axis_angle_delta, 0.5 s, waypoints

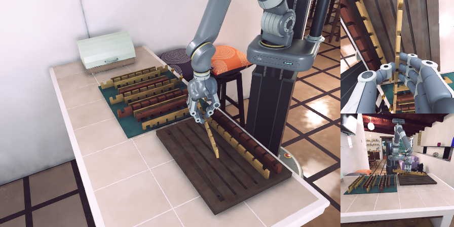R 547 -139 135, -4 3 -100, 62 -79 -5, 3, tips 0 -14 176, 30 12 178, 0 12 178, -30 12 178. Base. Camera 1379 244 794, -68 -45 -58, -51 86 -6

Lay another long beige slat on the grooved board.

position: 4.2 9.8 -2.3; rotation: 0.06 0.05 1.00 18.1; gripper: 0.0; thumb: 0.0 1.5 -0.6; index: 0.0 -0.8 -0.3; middle: 0.0 -1.0 -0.4; ring: 0.0 -0.7 -0.2
base: 0.0 0.0 0.0
